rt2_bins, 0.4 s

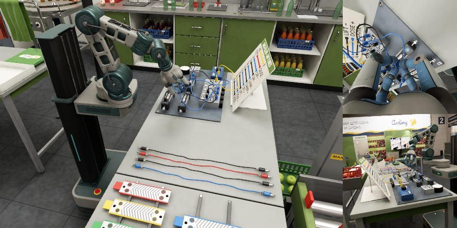R 435 -11 980, 33 31 -89, -94 23 -26, 11, tips 0 -21 157, 9 0 152, 0 10 153, -17 0 156. Base. Camera 572 -1043 1584, -14 80 -59, 99 17 -1

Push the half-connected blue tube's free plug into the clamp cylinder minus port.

0 121 131 122 138 92 141 255 128 128 128 128 128 128 128 128 128 128 128 128 128 128 128
